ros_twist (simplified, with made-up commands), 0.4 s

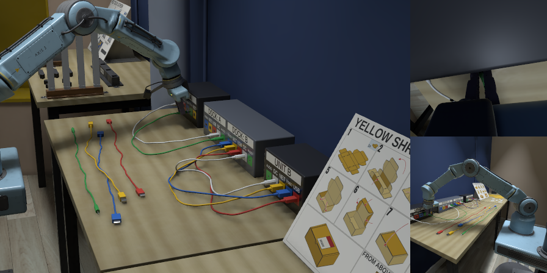R 712 222 49, 27 0 -96, 0 -100 0, 8. Base. Camera 125 -1620 608, 32 89 -32, 94 -34 0

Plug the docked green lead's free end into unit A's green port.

twist: {linear: {x: 0.027, y: 0.000, z: 0.000}, angular: {x: 0.00, y: -0.01, z: 0.00}}
gripper: {position: 0.000}
cmd_vel: {linear: {x: 0.000, y: 0.000}, angular: {z: 0.000}}
